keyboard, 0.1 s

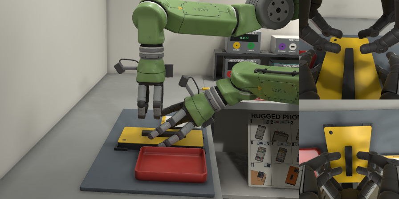R 8 305 1069, 1 100 0, 8 -1 100, 30, tips 18 -23 130, 18 23 130, -18 23 130, -18 -23 130. L 25 342 1066, -84 54 7, 8 0 100, 126, tips 18 88 139, 18 -83 141, -18 -68 142, -18 67 143. Base. Camera 379, 0 24 97, 100 -1 0

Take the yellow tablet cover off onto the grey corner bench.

R> f5 L> f1
